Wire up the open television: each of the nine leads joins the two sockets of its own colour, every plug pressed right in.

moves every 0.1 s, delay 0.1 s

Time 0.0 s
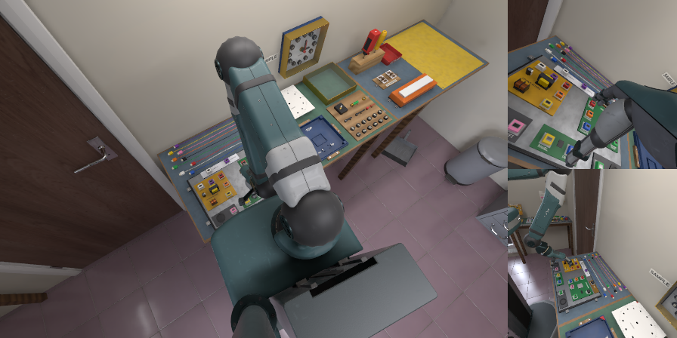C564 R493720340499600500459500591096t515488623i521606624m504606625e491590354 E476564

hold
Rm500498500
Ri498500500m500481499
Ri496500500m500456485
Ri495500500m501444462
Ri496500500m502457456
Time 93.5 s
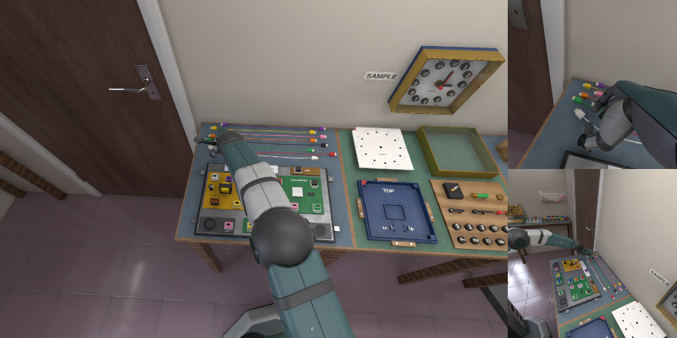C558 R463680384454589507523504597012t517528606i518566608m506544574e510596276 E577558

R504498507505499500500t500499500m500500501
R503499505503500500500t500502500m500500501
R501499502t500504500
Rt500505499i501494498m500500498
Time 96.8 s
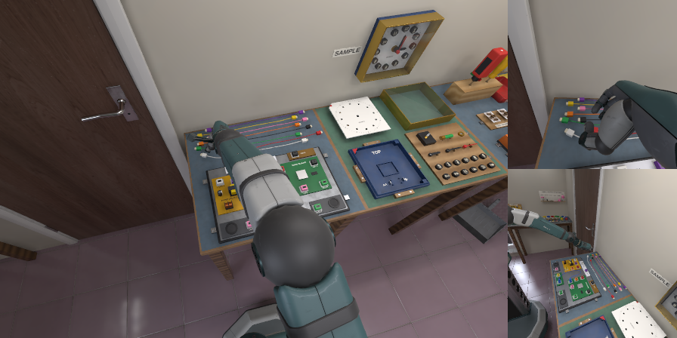C558 R461663376451587512522499597010t517529607i518565608m506543574e510576269 E577558

B475501481
B487501490
R500499500
hold
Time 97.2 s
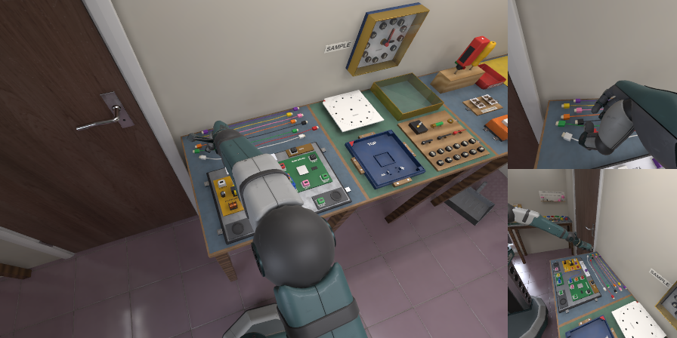C558 R462663376451587512522499597010t517529607i518565608m506543574e511576269 E577558

hold
hold
R497509500 B500500500
R494521501500499500500
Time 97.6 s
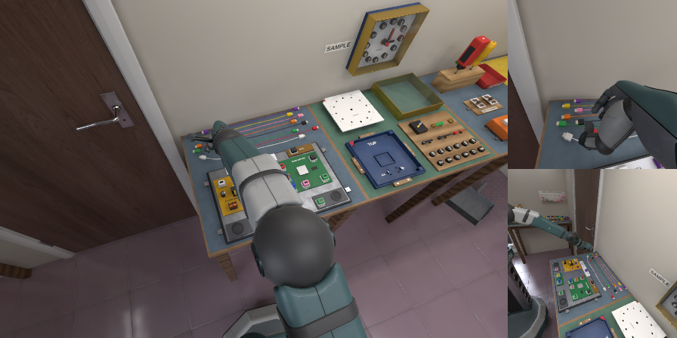C558 R461663376451587512522500597010t517529607i518565608m506543574e511577269 E577558

R489535502500498499500
R487543503500497499500
R489543502
R493537501500499500500
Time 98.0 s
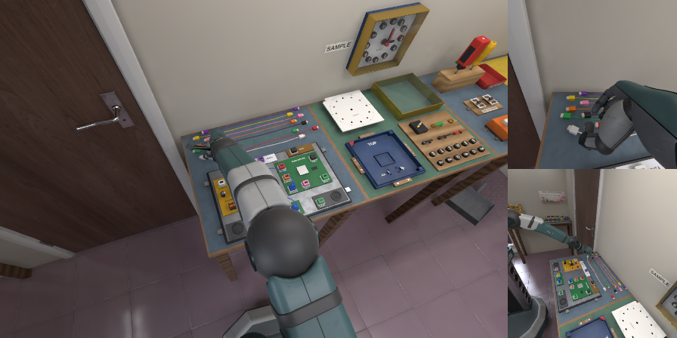C558 R457676377452587510520500598010t517529607i518565608m506543574e508587272 E577558

R496527500
R498520500
R497511500
R494505501500499500500
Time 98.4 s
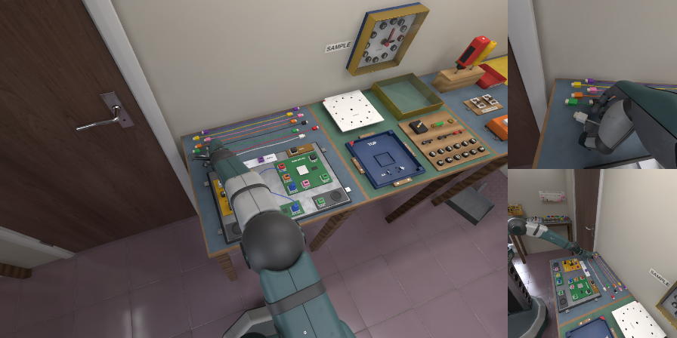C558 R455689377452587509519500598010t517529607i518565608m506543574e506597275 E577558

R493502501
R493503501500499500500
R495503501
R498504500
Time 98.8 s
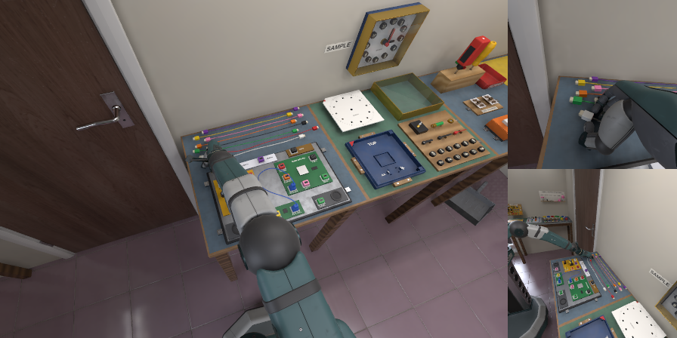C558 R452691378452587509517500598010t517529606i518565608m506543574e505600275 E577558

hold
hold
Rt500505501i500495500
hold
Ri500495500
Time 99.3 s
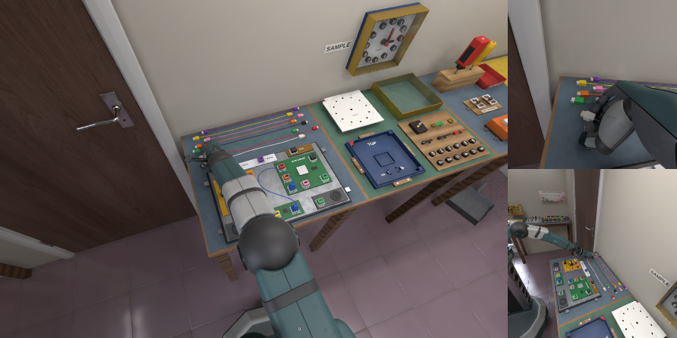C558 R451691378452587509517500599009t517529606i518564608m506543574e504601275 E577558

Rt500503500i501495500
Ri501495500
Rt499498499i500499499
Rt500507496i501492495m500500498
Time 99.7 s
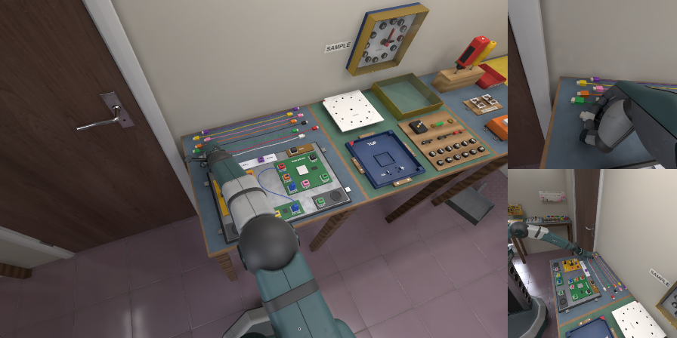C558 R451691378452587509517500599003t518533607i519559608m506543574e504601275 E577558

Rt501517490i503484489m500500497
Rt503523486i505479485m500500497
Rm500500497
Rt503524485i505477484m500500497
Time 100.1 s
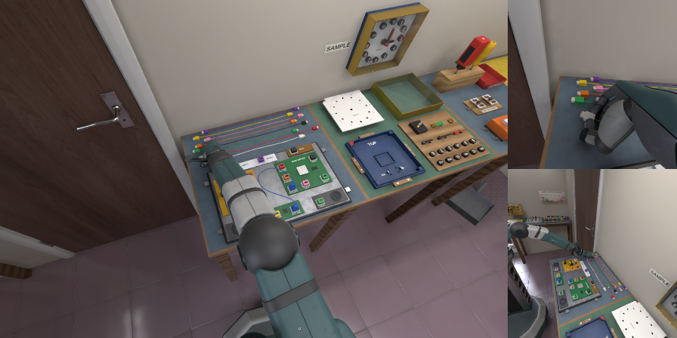C558 R451691378452587509517499599002t519534606i519558607m506543571e505601275 E577558

Rm500500497
Rt501524484m500500497
hold
R500502499m500500497
R500501499
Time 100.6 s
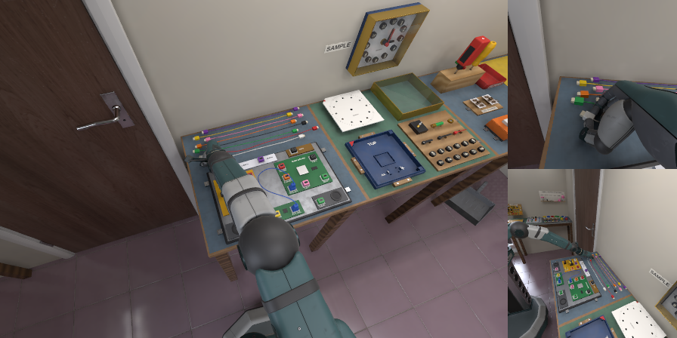C558 R451691378452587509517499599002t520534607i518558608m506543567e505601275 E577558

R501496499t501524483m500500497
R501488498500500500500
R499477497502497498500t501522484i505478484m500501498
R496468495503493494500t500519488i504481487m500501498
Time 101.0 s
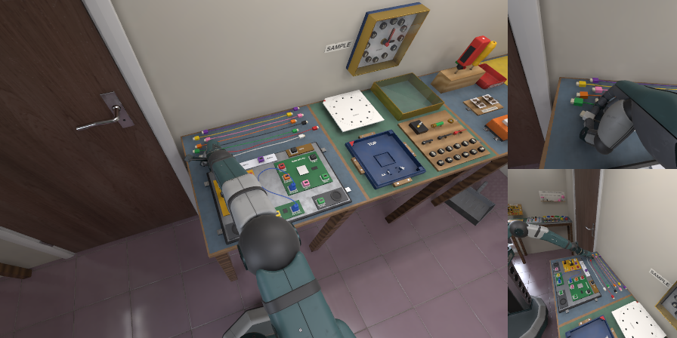C558 R452689378452587509517500599002t520534607i518558608m506543564e505599275 E577558

R491464489506487489500t499515491i503485490m500501498
R485464481509480484500t499511493i502488493m500501498
R482470476511476481500
R482479476512475480500t500512493i502487492m500501500
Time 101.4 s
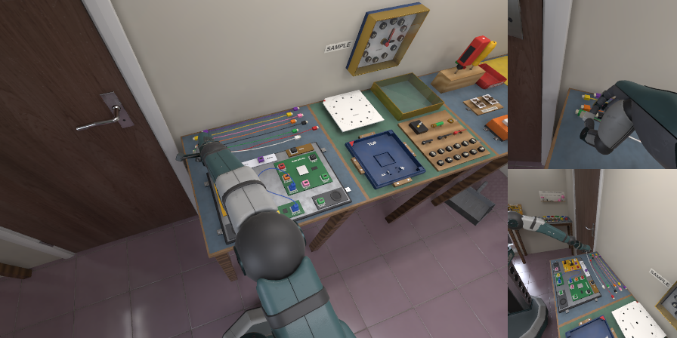C558 R449675373463593509497489599003t519534607i519558608m506545562e504586271 E577558

R487487481512477481500
R498493489511481483500t500511494i502488493m500500501
R510496493512481482500
R520498494514479477500
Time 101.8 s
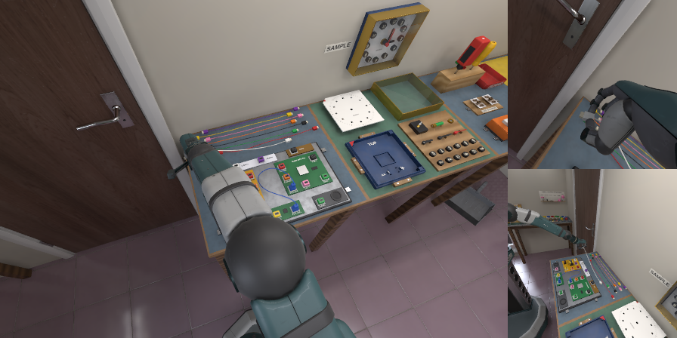C558 R445668366486597517461478590003t518534606i522558608m506545562e502578266 E577558

R526497494516477474500
R529498494518476472500
R530499494518476471500
R531499494517476470500
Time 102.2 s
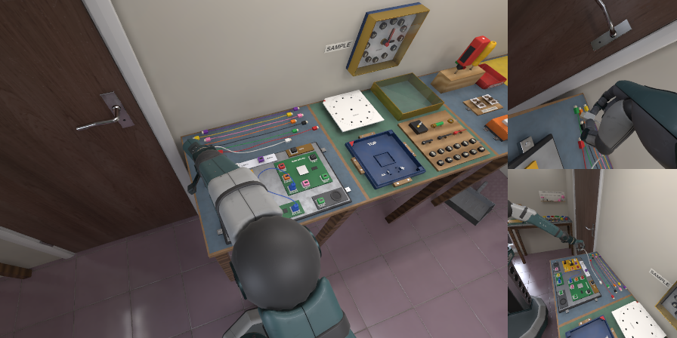C558 R456667364511591540427480566003t517534606i518558609m506545562e505571264 E577558

R527499495515480473500
R520500497511486480500
R513500499507492488500
hold
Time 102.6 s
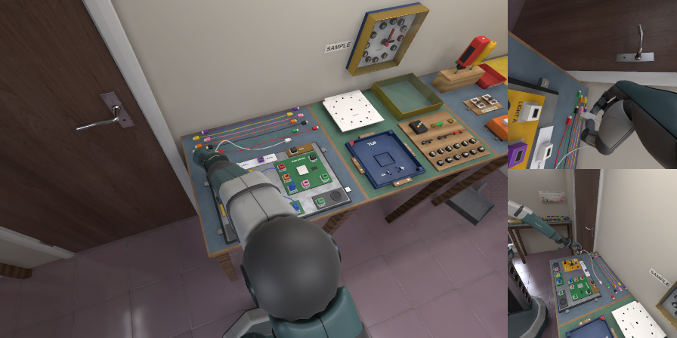C558 R467666363527572564408500539003t517534606i518558609m506545562e508566262 E577558

R502500500
hold
hold
hold
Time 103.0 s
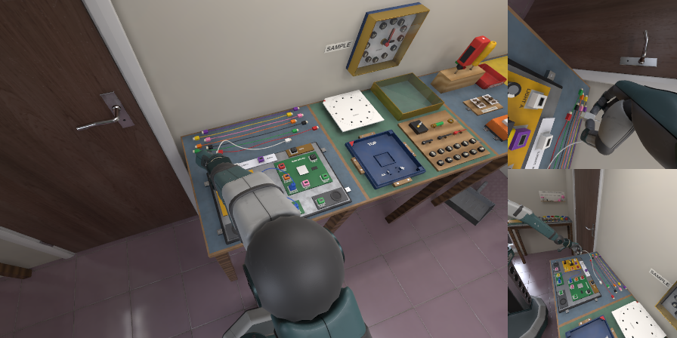C558 R469666363528569566407503536003t517534606i518558609m506545562e509566262 E577558

hold
hold
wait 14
B502500502
B508500507
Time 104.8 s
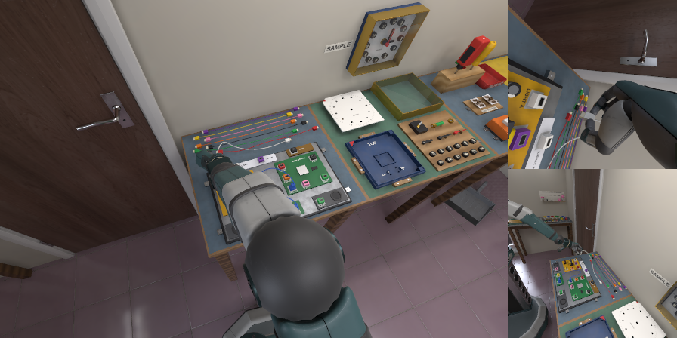C558 R469666363528570566407503536003t517534606i518558609m506545562e509566262 E577558

Rt502511495i502488492 B517500514
R501499500500500500500 B527501522
B535501529
R500500499 B543501535
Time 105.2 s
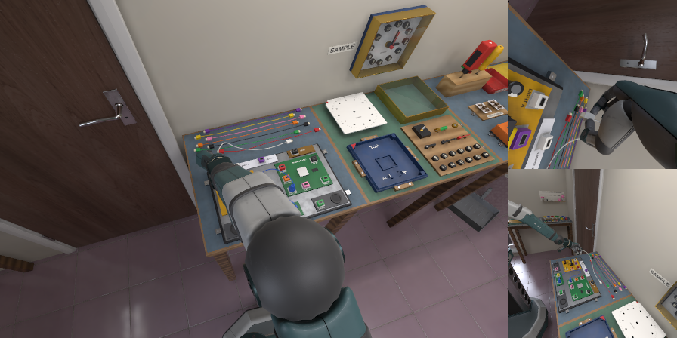C558 R469666363528570566407503536003t518533607i518558608m506545562e509566262 E577558

R500500499 B550502541
B556502548
B561503551
R499500500 B566503555
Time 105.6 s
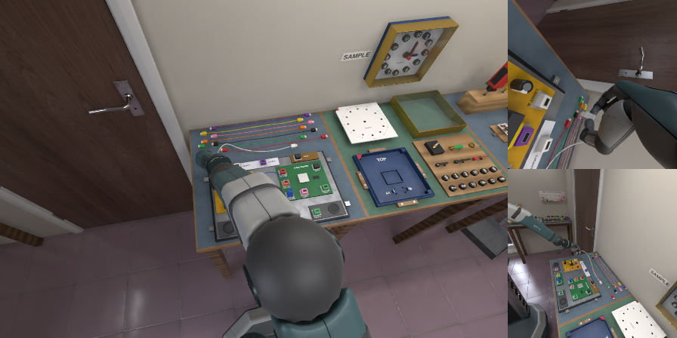C558 R469666363528570566407503536003t519533607i518558608m506545562e511566262 E577558

B569504558
B571504559
B571504559
B571504558
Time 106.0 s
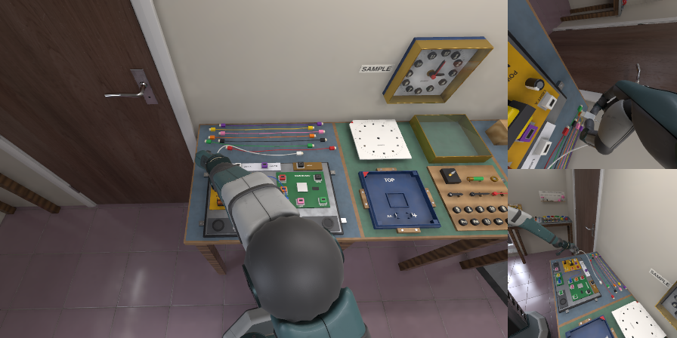C558 R469666363528570566407503536003t519533607i518558608m506545562e509566262 E577558

B569504557
B565504554
B561503550
B556503545
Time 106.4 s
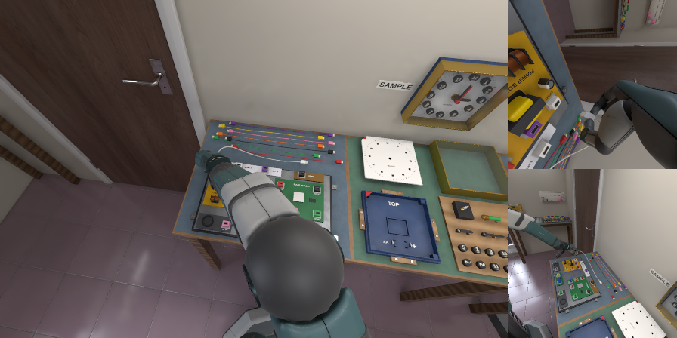C558 R469666363528570566407503536003t519533607i518558608m506545562e508566262 E577558

R500500500 B551502541
R500500500 B543502536
B535502529
B526501522
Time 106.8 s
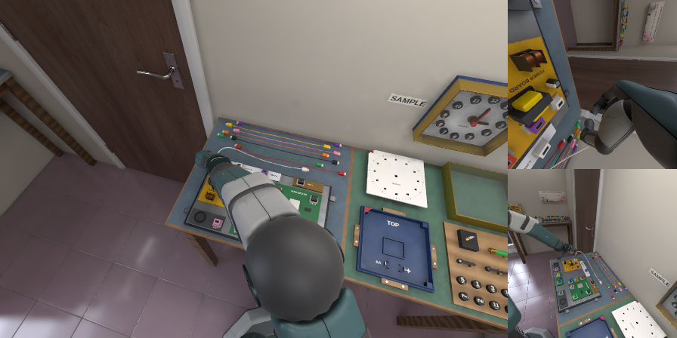C558 R469666363528570566407503536003t519533607i518558608m506545562e508566262 E577558

R500500500 B518501513
B509501506
R500500500
hold
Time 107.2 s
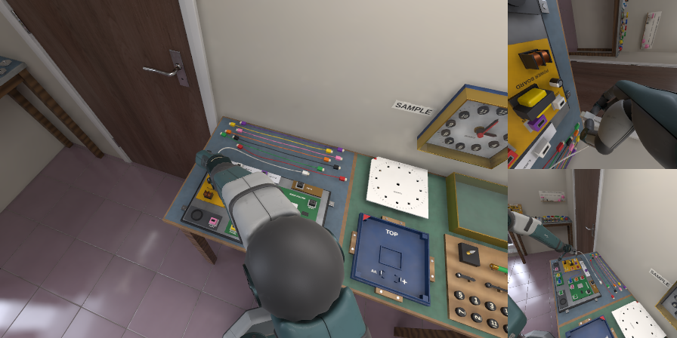C558 R469666363528570566407503536003t519533607i518558608m506545562e508566261 E577558

hold
hold
hold
hold
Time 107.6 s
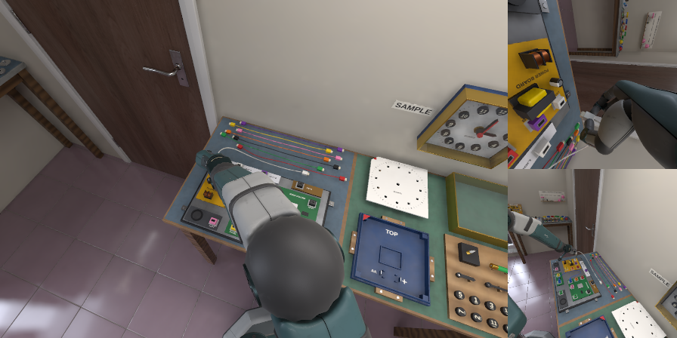C558 R469666363528570566407503536003t519533607i518558608m506545562e509566262 E577558

hold
hold
B500500500
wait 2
R499502500499500500500t500508496i502491494
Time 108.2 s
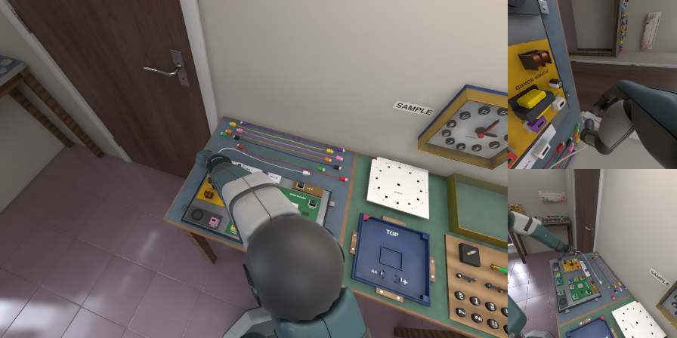C558 R469666363528570566407503536003t519533607i518558608m506545562e509566262 E577558

R498506500497500499500t500506497i501492496
R497513501495500498500t500505497i501494496
R495519501493500497500t500504498i501494497
R495518501492500497500t500503498i501495497
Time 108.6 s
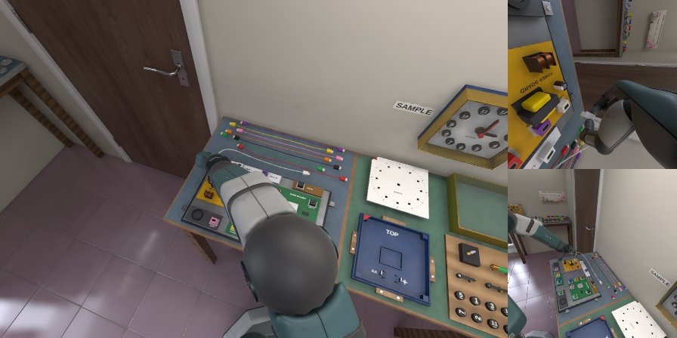C558 R468672364530573561407508536003t519533607i518558608m506545562e507570264 E577558

R496513501494500498500
R497508500497500499500i501496498m500500501
Rt500502499
hold
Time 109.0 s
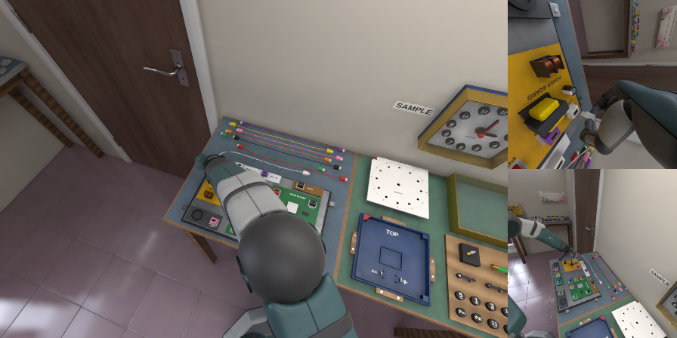C558 R467676364531576557407512535003t519533606i518558608m506545563e506573265 E577558

Rm500499501
Rm500499502
R501501499
R501504498
R501506497i500497498
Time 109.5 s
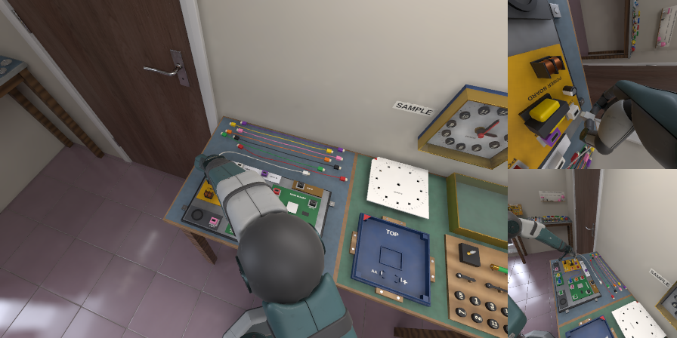C558 R467676364531576557407512535003t519533607i519558608m506544565e506573265 E577558

R500506498m500500501
R500504501501500500500
R501502504503499500500
R500501503505499501500
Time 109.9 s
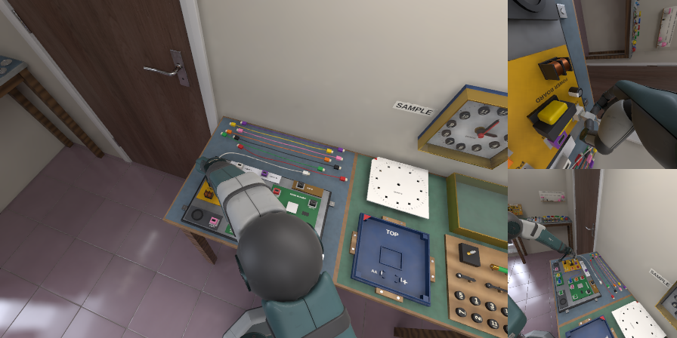C558 R467678363531576557407512535003t519533607i518558608m506544566e506574266 E577558

R497501501508498502500
R497502498510498503500t500502499i501496498
R501502496512499504500t500503499m500500499
R502502495512499503500i501495497
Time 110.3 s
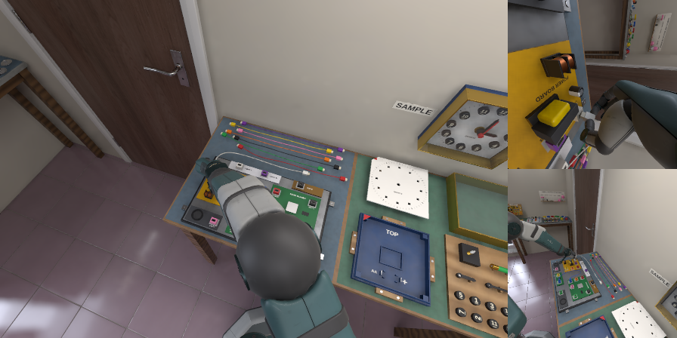C558 R466678364528570566406506534003t518533606i518558608m506544566e506575266 E577558

R500502496510499502500t501504498i501494497m500501498
R499502497507499502500t501505498m500501498
R501502496506500502500i501493497
R502503496506500503500
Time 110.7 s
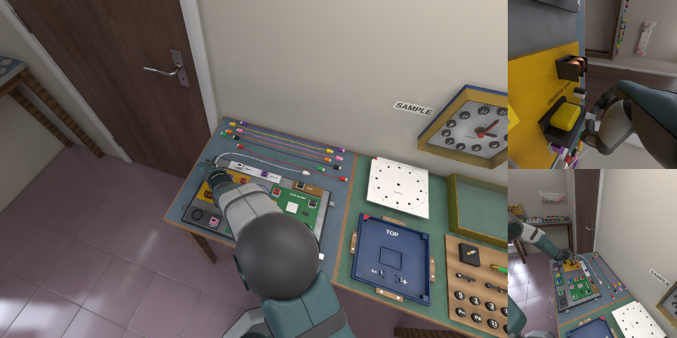C558 R466678363524561576406497533003t517533606i518558608m506545564e505575266 E577558

R501503497506500503500m500500499
R500502498505500502500t502506497
R500502499
hold
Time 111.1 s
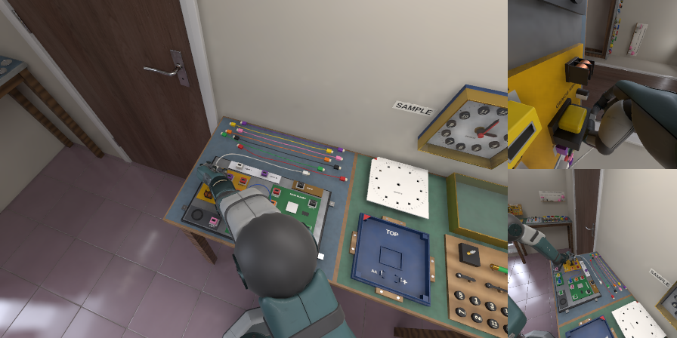C558 R466678362522555580406490532003t517533606i518558608m506545563e505576267 E577558

hold
hold
hold
hold
R500502500496501501500t502508497i502491495m500500501
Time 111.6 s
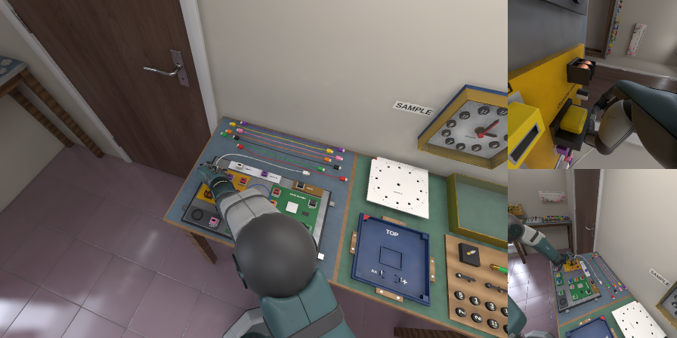C558 R466678362522555581406490532003t518533606i518558608m506545563e505576267 E577558

R500502501494502502500t502516492i503484490m500499502
R501502501498501500500t504524485i506478483
R501503500504499498500i505477482m500500501
R500503499504498498500t504525484i505476482m500501499
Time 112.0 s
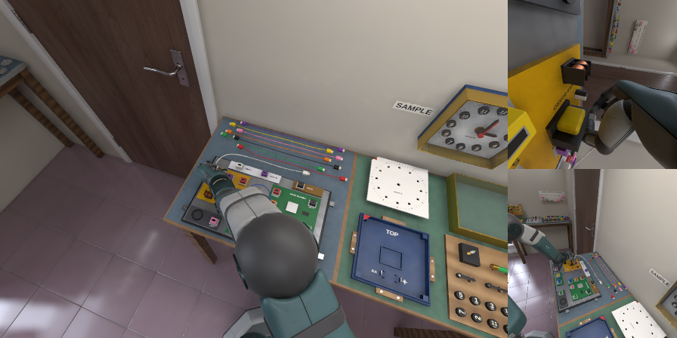C558 R467678362522558578406490534003t518533606i519558608m506544564e505576267 E577558

R499504500502499499500
R500505500t504526483
R500507500
R500508500
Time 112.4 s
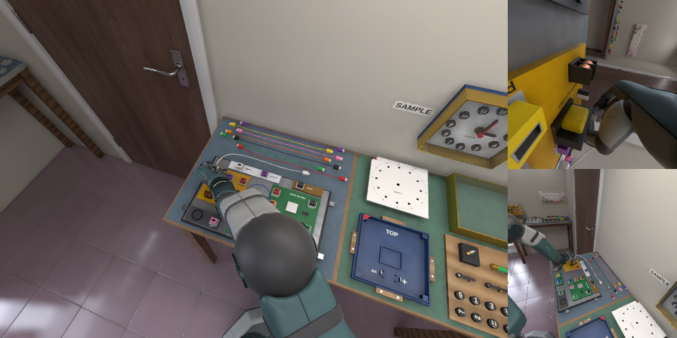C558 R466678362522554581406490532003t518533607i518557608m506545563e505577267 E577558

R500509500
R500509500
R500510500
R500510500
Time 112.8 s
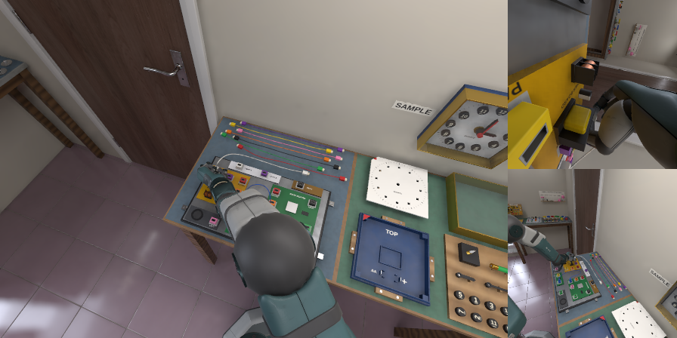C558 R466679362522554581406490532003t517533607i518557608m506545563e504578268 E577558

Rt504526482m500500499
hold
hold
R500503500t504521486i505480486
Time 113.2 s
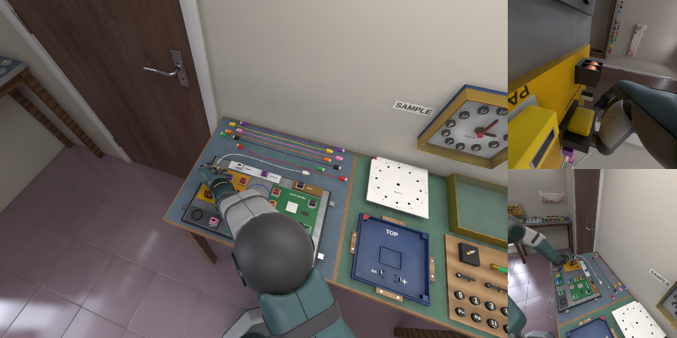C558 R466680362522554581406490532003t516533607i518557608m506545563e504578268 E577558

R500501500t502509496i502492496
R500500500t500499500i500501500
R500499500t500497500i499503500
R501497500t500494501i499504499
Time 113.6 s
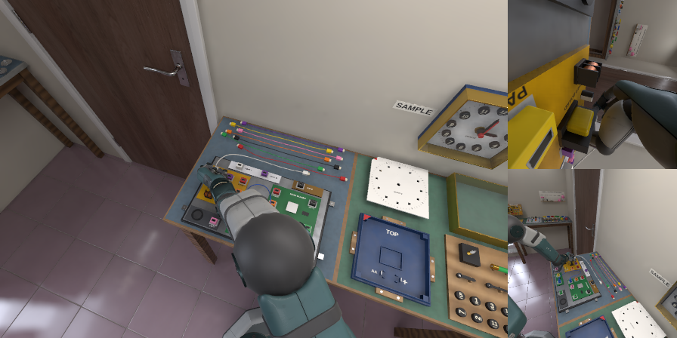C558 R466680362522555581406491532003t516533607i519558609m506545562e505578267 E577558

R501494501t500496501
R500490501t501499500i500503500m500499502
R500487500t501502499i500502500m500499506
R500491500m500500507
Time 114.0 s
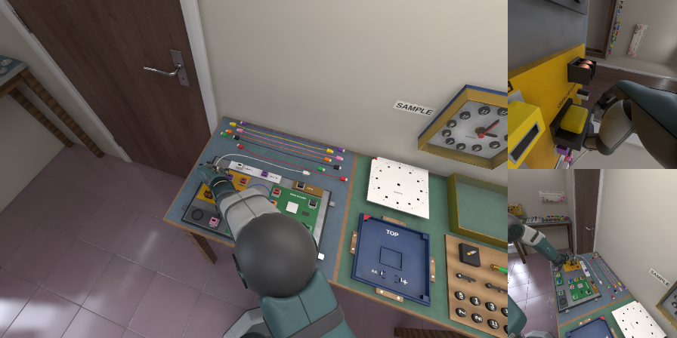C558 R467678362522555581406491532010t516528608i518562608m506545563e505576266 E577558

R501496501m500500506
Rm500500506
Rm500499505
Rt501505500i501495500
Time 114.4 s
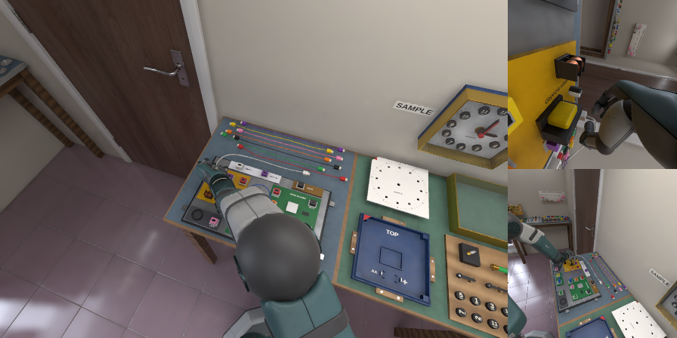C558 R467675362522555581406491532008t517530607i518563608m506544570e506574266 E577558

hold
Ri500495500
R500500500i500495500
Rt500501500i500495500
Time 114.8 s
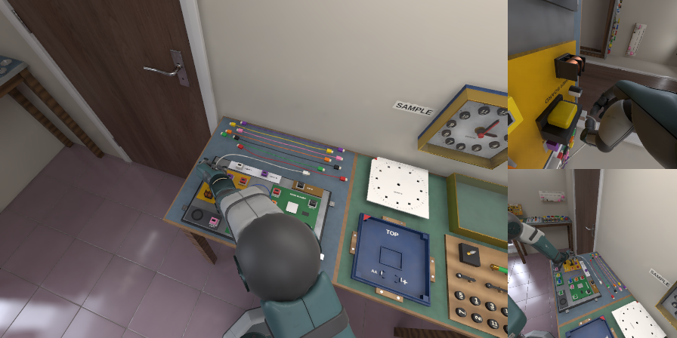C558 R467675362522555581406491532001t518535607i519558608m506543574e506574266 E577558

Rt500502500i501495500
Rt500502499i501495499
Rt500503499
Rt500503500i501495499
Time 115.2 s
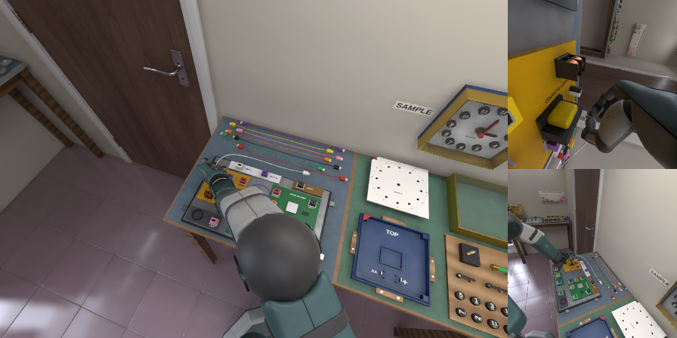C558 R467675362522555581406491532000t518537607i519553608m506543574e506574266 E577558

R500500500t500504500
Rt500504500
R500502500t500505499i500499499
R500504500t500504498i500496497
